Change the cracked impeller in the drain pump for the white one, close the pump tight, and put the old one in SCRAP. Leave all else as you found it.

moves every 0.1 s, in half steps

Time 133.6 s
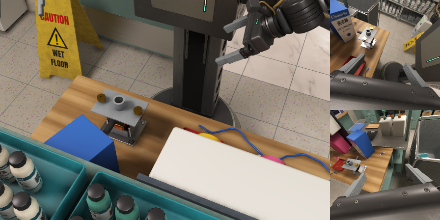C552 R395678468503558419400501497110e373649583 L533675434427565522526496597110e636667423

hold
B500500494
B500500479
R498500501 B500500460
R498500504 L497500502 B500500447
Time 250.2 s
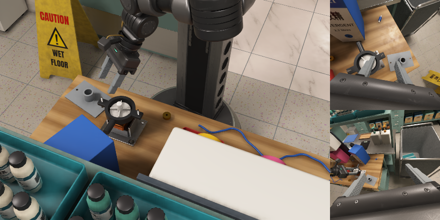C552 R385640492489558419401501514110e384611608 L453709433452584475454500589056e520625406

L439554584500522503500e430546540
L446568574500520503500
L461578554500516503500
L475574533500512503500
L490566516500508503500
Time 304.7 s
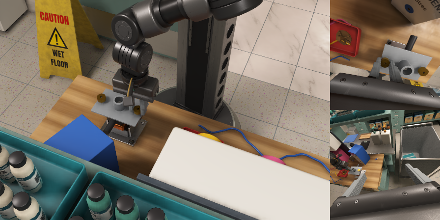C552 R385640492489558419401501514110e384611608 L477717414499600500411499545023e528612406

L500500500500622497500e497502500
L499500498499622498500
L499500498500624500500e498500501
L500500500499622498500
L500500500499624498500e502502499
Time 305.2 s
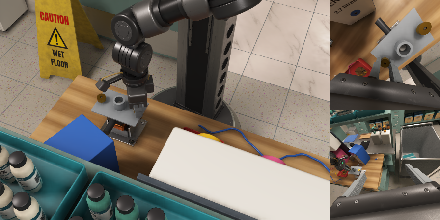C552 R385640492489558419401501514110e384611608 L477717414500600500495500600023e527612406

L500500500499622498500
L500500500500624500500e496504501
L500500500499622498500e496504501
L500500500499624498500e497506500
L500500500500622497500e500500500
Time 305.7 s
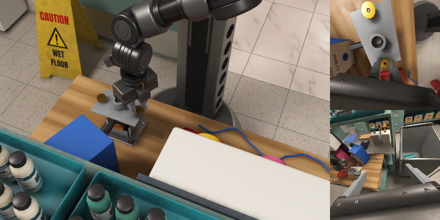C552 R385640492489558419401501514110e384611608 L477717414500600500585500553023e527612406

L500500500502622499500
L500500500500616497500
L500500500499576498500
hold
L500500500502506499500
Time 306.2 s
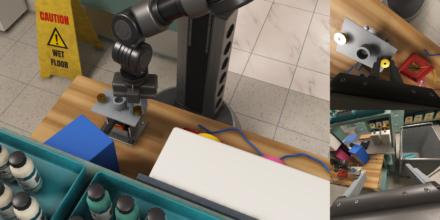C552 R385640492489558419401501514110e384611608 L477717414500600500600500491023e526610407

hold
hold
hold
L500500500500500500510
L500500500500500500509
hold
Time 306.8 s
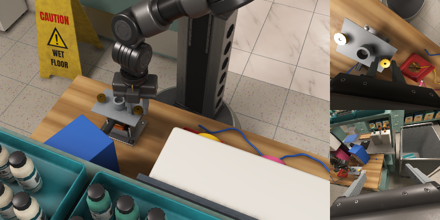C552 R385640492489558419401501514110e384611608 L477717414500600500600500490033e526610407

hold
L500500500500474500500
L500500500500430500500
L500500500500392500500
L503500500500380500500
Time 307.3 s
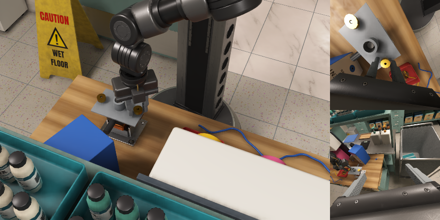C552 R385640492489558419401501514110e384611608 L477717414500600500591500540032e527612406

L503500500500376500500
L500500500498378501500e510518490
L500500500498378501500
L500500500498376501500
L500500500500376500500
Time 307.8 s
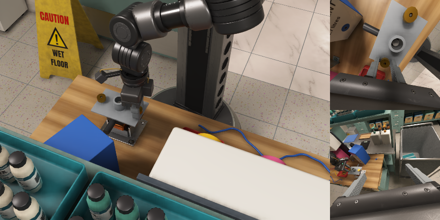C552 R385640492489558419401501514110e384611608 L477717414500600500510500600032e530618403

L500500500500378500500
L500500500501378502500
L500500500498378501500e505520493
L500500500498378501500
L500500500500378500500e498498501
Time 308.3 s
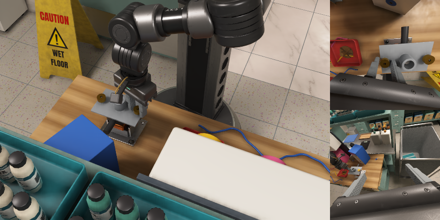C552 R385640492489558419401501514110e384611608 L477717414500600500418500557032e531624401

L501500502501378502500
L500498500500378500500e498496501
L500500500500378500500e498496501
L500500500500378500500
L501500502498378501500e498500501
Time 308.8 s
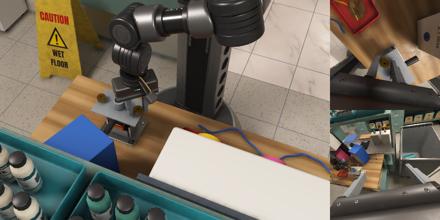C552 R385640492489558419401501514110e384611608 L477717414500600500410500457032e531624401

L500500500498376501500e500498500
L500500500500376500500
L502500499501378502500e498500501
L502500499501378502500e498498501
L500498500498378501500e498496501
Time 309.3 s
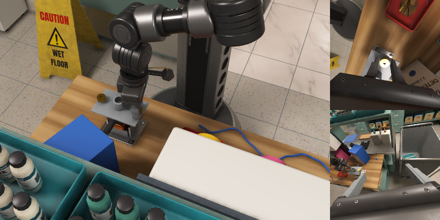C552 R385640492489558419401501514110e384611608 L477717414500600500493500400032e531623401

L501500502500378500500e498498501
L501502502500378500500
L500500500501402502486
L500500500501448502500
L502500499500484500500
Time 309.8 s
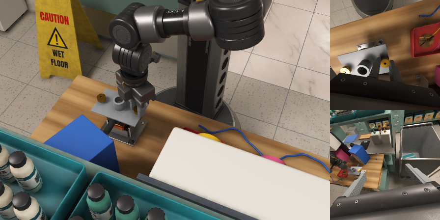C552 R385640492489558419401501514110e384611608 L477717414500600500564500423024e532626400

L500500500
hold
L500500500500500500493
L500500500500526500500e495490504
L500500500500570500504
L500500500500608500500
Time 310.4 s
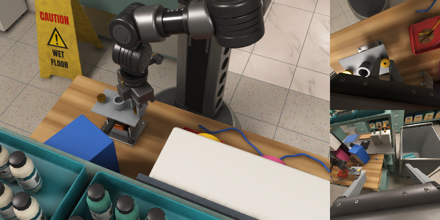C552 R385640492489558419401501514110e384611608 L477717414500600500548500412023e531624401

L500500500499622498500e493474508
L500500500499624498500
L500500500499624498500
L500500500499624498500e490474510
L500500500499622498500
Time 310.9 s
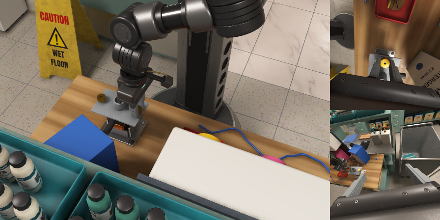C552 R385640492489558419401501514110e384611608 L477718414500600500447500415023e530618403

L500500500499622498500
L500500500499622498500e490474513
L500500500499624498500
L500500500499624498500
L500500500499624498500e494492505
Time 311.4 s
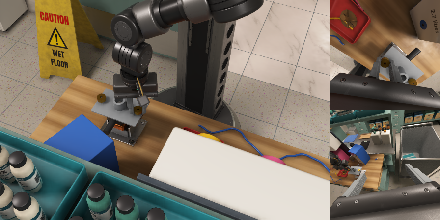C552 R385640492489558419401501514110e384611608 L477718414500600500400500504023e528613405

L500500500502622499500
L500500500502624499500e502500499
L499500498499624498500
L499500498499622498500e500500500
L499500498499622498500e496504501
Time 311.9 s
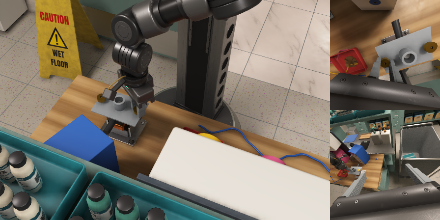C552 R385640492489558419401501514110e384611608 L477718414500600500455500589023e527612406

L499500498500622500500
L500500500500624500500e498500501
L500500500499624498500
L500500500499622498500e499506498
L500500500500622500500
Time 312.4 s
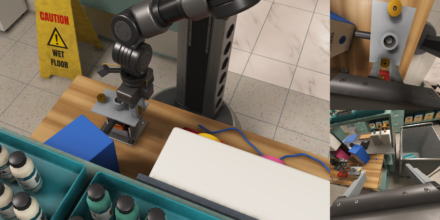C552 R385640492489558419401501514110e384611608 L477718414500600500556500583023e527612406

L500500500502622499500e499506498
L500500500500624497500
L500500500500622500500
L500500500500598500500
L500500500499552498500
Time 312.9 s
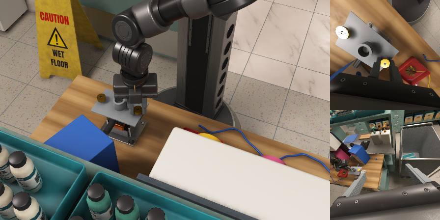C552 R385640492489558419401501514110e384611608 L477718414500600500600500498023e526610407

hold
hold
hold
L500500500500500500510
L500500500500500500509
